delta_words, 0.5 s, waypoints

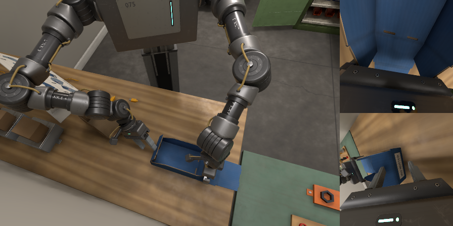R -153 756 255, 42 82 -39, -80 54 27, 62. L 98 828 178, 0 100 0, 32 0 95, 110. Base. Camera 843, -7 88 48, 100 8 0

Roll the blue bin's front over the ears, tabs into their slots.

R right 38 down 23 near 21 tipaway 2 tipleft 5 open 2 L down 8 away 1 tipaway 0 B500500500
